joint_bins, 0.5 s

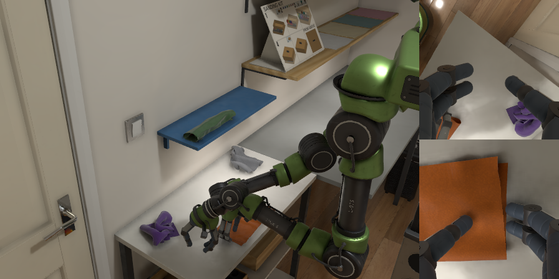R joints -45 40 29 -32 -97 -47, 496 115 17, 0 -3 -100, -11 99 -3, 37, tips 0 -28 146, 12 27 146, -12 27 146. L joints 9 -11 118 -22 -61 -151, 469 330 133, 14 9 -98, 81 56 17, 36, tips 0 27 145, 12 -26 147, -12 -26 146. Torso joints 715. Camera -189 1071 1093, 55 -67 -50, -76 -64 1

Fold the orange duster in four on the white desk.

129 122 140 127 124 124 39 128 138 125 128 120 126 128 121 126 128 128 128 128 128 128 73 128 128 128 128 128 128 128 128 128 128
